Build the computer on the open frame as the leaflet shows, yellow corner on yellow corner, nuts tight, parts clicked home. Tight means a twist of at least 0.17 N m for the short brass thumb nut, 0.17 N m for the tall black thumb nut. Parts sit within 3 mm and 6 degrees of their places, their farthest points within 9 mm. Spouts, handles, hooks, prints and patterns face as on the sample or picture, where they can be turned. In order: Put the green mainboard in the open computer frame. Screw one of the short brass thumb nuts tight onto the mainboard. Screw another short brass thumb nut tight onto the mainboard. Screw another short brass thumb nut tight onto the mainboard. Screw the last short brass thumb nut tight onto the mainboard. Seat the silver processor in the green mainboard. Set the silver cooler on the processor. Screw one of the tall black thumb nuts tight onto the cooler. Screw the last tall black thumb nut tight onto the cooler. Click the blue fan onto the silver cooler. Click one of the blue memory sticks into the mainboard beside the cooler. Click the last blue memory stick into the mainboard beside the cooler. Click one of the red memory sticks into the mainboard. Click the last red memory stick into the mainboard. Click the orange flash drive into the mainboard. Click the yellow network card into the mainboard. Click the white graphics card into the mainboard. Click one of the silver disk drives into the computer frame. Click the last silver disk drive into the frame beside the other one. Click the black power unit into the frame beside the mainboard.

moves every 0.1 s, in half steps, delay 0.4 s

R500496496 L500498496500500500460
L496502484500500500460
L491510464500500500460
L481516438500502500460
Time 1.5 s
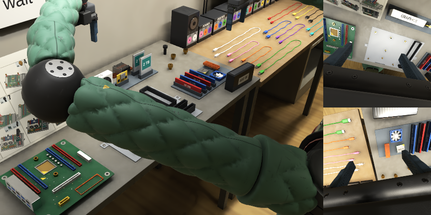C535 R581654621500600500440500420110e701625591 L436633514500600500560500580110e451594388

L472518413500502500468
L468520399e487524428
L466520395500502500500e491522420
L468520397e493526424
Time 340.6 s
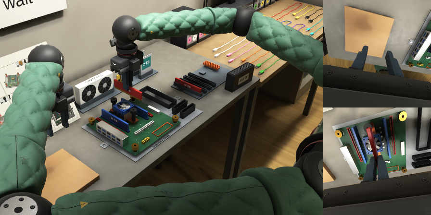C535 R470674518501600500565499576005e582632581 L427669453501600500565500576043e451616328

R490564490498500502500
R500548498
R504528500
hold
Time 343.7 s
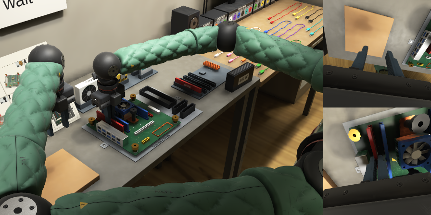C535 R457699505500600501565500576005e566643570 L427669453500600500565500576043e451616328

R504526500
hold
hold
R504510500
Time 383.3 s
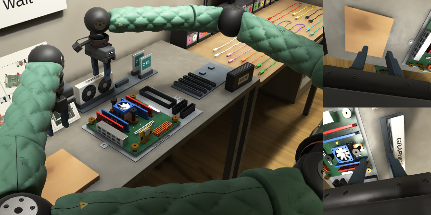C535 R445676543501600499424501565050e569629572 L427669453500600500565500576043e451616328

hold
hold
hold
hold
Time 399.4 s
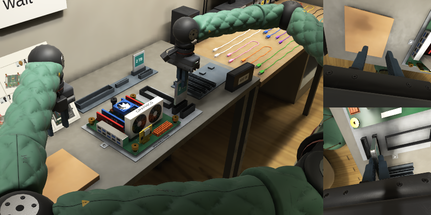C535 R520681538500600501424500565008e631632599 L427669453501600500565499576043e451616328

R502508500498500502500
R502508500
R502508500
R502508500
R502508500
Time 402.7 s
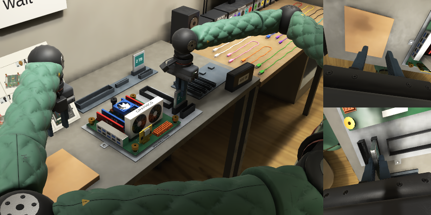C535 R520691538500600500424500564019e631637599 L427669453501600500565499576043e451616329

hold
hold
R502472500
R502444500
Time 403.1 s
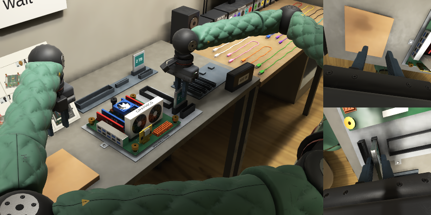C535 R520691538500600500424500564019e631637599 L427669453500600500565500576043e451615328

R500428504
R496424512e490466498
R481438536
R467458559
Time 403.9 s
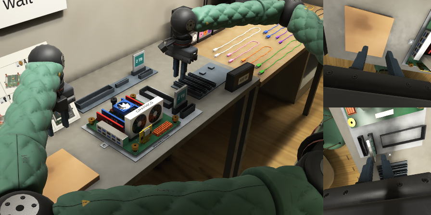C535 R517673544500600500423500564019e631629599 L427669453500600500565499576043e451616328

R450498587e464502493
R450500589e458498491
R448502591
R448504591
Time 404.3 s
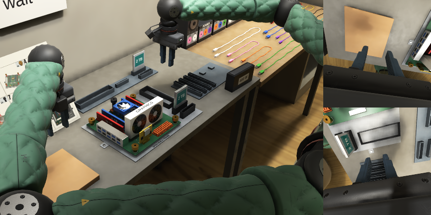C535 R505670563500600499424501564027e627629598 L427669453501600500565500576043e451616328

R450508587
R450510585
R450514587
R455516581
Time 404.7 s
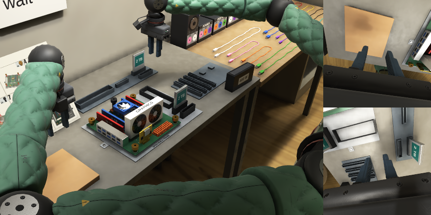C535 R493671583500600499424501564027e620628597 L427669453500600500565500576043e451616328

R465520561
R477518542
R492510522
hold
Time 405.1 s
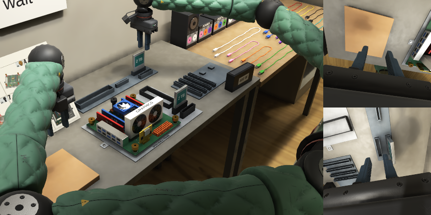C535 R482674601500600499424501564027e610629594 L427669453500600500565500576043e451616328

hold
R502498498
hold
hold
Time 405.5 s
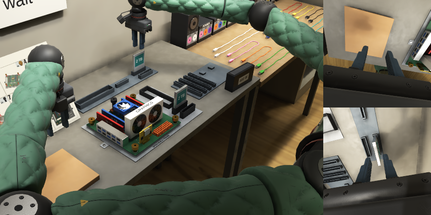C535 R477677609500600499424500564027e604631592 L427669453501600500565500576043e451616328

R502498500
R502498500
hold
hold
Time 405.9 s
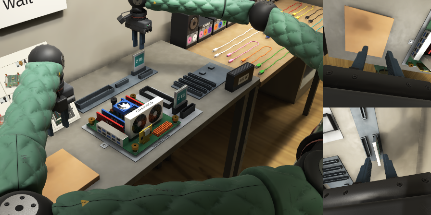C535 R477677609500600500424500564027e604631592 L427669453501600500565499576043e451616328

R504514498500502500500
R504532500
R504542500
R504546500
R504538500
R504526500
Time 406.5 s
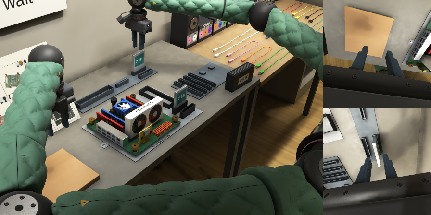C535 R477679609500600500424500565027e604631592 L427669453500600500565499576043e451616328

hold
R504502500
R502496500500500500472
hold
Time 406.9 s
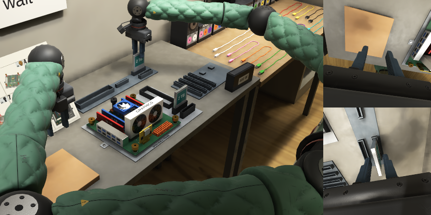C535 R477689609500600500424500565027e604636592 L427669453501600500565500576043e451616328

hold
hold
hold
hold
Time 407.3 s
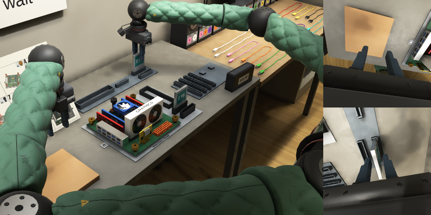C535 R477690609500600500424500565027e604637592 L427669453500600500565500576043e451616328

hold
hold
R504496500
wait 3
R504472500
R504448498e482478494 Le494504520
R508422490
R516408478
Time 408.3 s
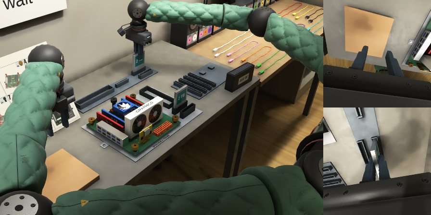C535 R477690609500600500424500565008e604637592 L427669453501600500565500576043e451616328

R527402462
R537410449
R545420435500500500500
R549428427
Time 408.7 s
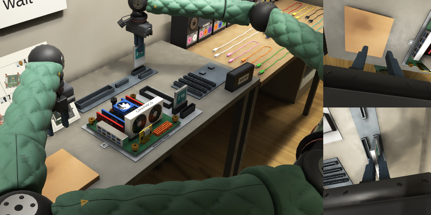C535 R478678608500600500424500565008e605632592 L427669453501600500565500576043e451616328

R551436423
R553444419
R556452415e520480502
R558456411e520482502
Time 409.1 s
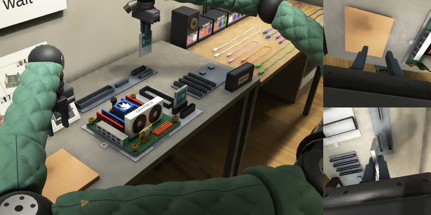C535 R486660595500600501424499565008e612624594 L427669453501600500565499576043e451616328

R558460411
R558468411
R562476409
R562482403
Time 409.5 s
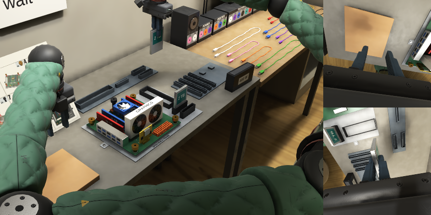C535 R498648578500600501424499565008e620619596 L427669453501600500565500576043e451616328

R562494405e508496500
R560510407e510502502
R556532413e504514502
R549556425e504524504
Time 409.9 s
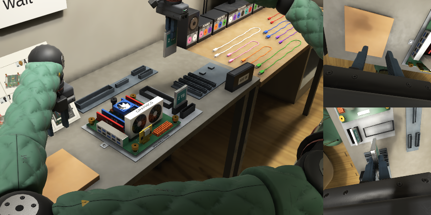C535 R511642558499600501424499565008e627616597 L427669453501600500565499576043e451616328

R537580447
R525598466
R512606482
R508606492
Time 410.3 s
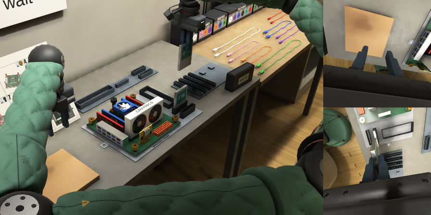C535 R523647538500600501424499565008e631616598 L427669453501600500565499576043e451616328

R506584498e498542502
R504564498e494530500
R502532498
hold
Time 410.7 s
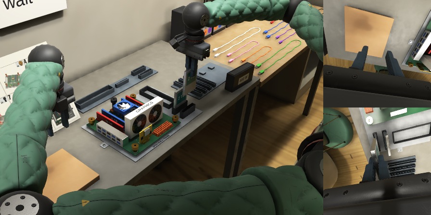C535 R527668532500600500424500565008e633625599 L427669453501600500565500576043e451616328

hold
hold
hold
R504502502
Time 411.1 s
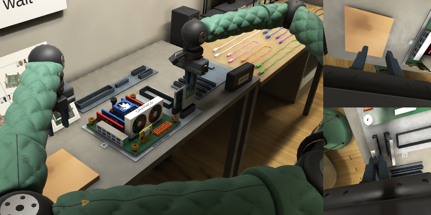C535 R527680532500600500424500565008e634631599 L427669453500600500565500576043e451616328

R504506502
R504508502
R504508500
R504508500
R502508500
R502508500
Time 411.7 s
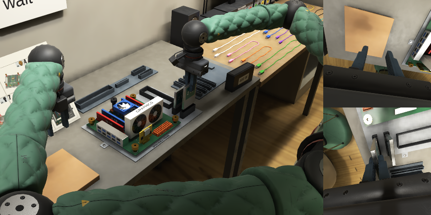C535 R527681532500600500424500565008e634632599 L427669453501600500565500576043e451616328

R502508500
R502510500
R504508500
R504508500
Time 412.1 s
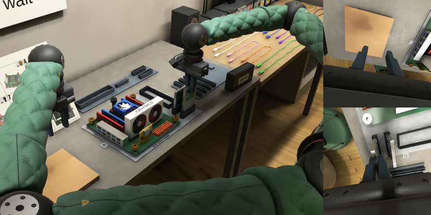C535 R528684532500600500424500565008e634633600 L427669453501600500565500576043e451616328

R504508500
R502508500
R502508500
R504510500
